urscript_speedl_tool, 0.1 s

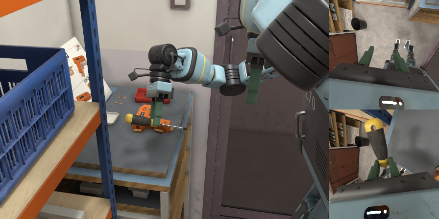R -33 546 889, -12 85 -51, -33 45 83, 25. L 187 333 649, -11 96 -27, 26 29 92, 56. Base. Camera 1571, 0 49 87, 100 0 0

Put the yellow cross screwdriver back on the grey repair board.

speedl(in_tool([0.090, 0.212, -0.024, -0.82, -0.34, 0.76]), a=5) # right
rq_move(255) # right
speedl(in_tool([-0.008, -0.010, -0.005, 0.00, 0.00, 0.00]), a=5) # left
rq_move(125) # left
set_base([0.000, 0.000, 0.00])
